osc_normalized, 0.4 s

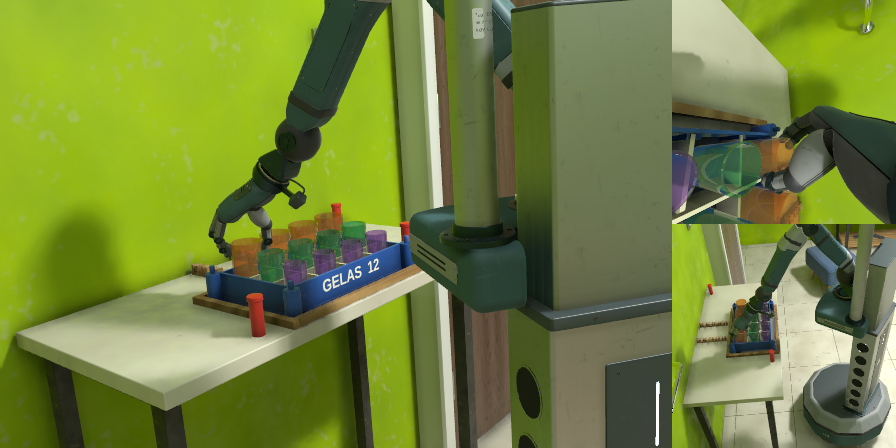R 420 415 97, 42 -7 -90, 18 98 1, 51, tips 15 13 124, 21 78 125, 4 78 126. Base. Camera -848 504 411, 96 -19 -22, -22 -97 -8

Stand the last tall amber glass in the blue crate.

[0.001, 0.000, -0.006, 0.000, 0.000, 0.000, -0.09, -0.004, -0.101, 0.008, -0.002, 0.067, 0.007, 0.000, 0.054, 0.008, 0.000, 0.000, 0.000]
